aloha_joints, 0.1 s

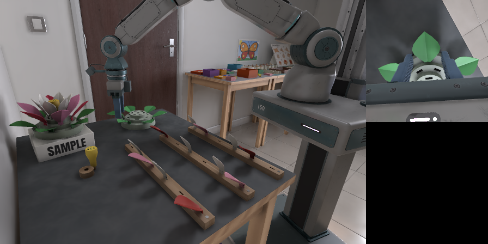R joints 22 57 -3 71 3 51 -9, 646 -259 828, 1 -1 -100, -27 -96 1, 51. Torso joints 513. Base. Camera 700 497 1080, -35 -86 -37, -93 36 2
[0.387, 0.997, -0.049, 1.244, 0.045, 0.888, -0.163, 0.46, 0.513, 0.000, 0.000, 0.000]

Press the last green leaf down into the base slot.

[0.383, 1.027, -0.054, 1.175, 0.039, 0.990, -0.156, 0.46, 0.513, 0.000, 0.000, 0.000]
